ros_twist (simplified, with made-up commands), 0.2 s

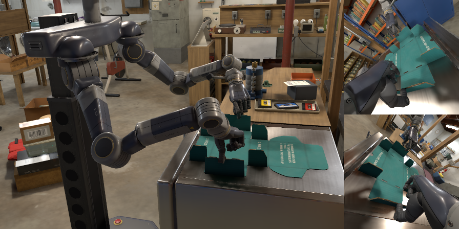R 559 -194 913, 11 7 -99, 22 97 10, 26, tips 16 20 105, 16 79 108, 6 43 74, -10 40 66, -21 39 60. L 550 150 913, 12 -7 -99, -28 95 -10, 26, tips 16 -20 105, 16 -79 108, 6 -44 74, -10 -40 66, -21 -39 60. Base. Camera 693 -1168 1438, -29 89 -36, 96 29 -5

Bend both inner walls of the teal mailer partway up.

right_twist: {linear: {x: 0.002, y: 0.000, z: 0.001}, angular: {x: 0.01, y: -0.01, z: 0.00}}
right_gripper: {position: 0.032}
right_thumb: {thumb_x: -0.002, thumb_y: -0.006, thumb_z: 0.003}
right_index: {index_x: 0.000, index_y: 0.000, index_z: 0.000}
right_middle: {middle_x: 0.000, middle_y: 0.000, middle_z: 0.000}
right_ring: {ring_x: 0.000, ring_y: 0.000, ring_z: 0.000}
right_little: {little_x: 0.000, little_y: 0.000, little_z: 0.000}
left_twist: {linear: {x: 0.000, y: 0.000, z: 0.000}, angular: {x: 0.00, y: 0.00, z: 0.00}}
left_gripper: {position: 0.032}
left_thumb: {thumb_x: -0.001, thumb_y: 0.013, thumb_z: 0.003}
left_index: {index_x: 0.000, index_y: 0.000, index_z: 0.000}
left_middle: {middle_x: 0.000, middle_y: 0.000, middle_z: 0.000}
left_ring: {ring_x: 0.000, ring_y: 0.000, ring_z: 0.000}
left_little: {little_x: 0.000, little_y: 0.000, little_z: 0.000}
cmd_vel: {linear: {x: 0.000, y: 0.000}, angular: {z: 0.00}}
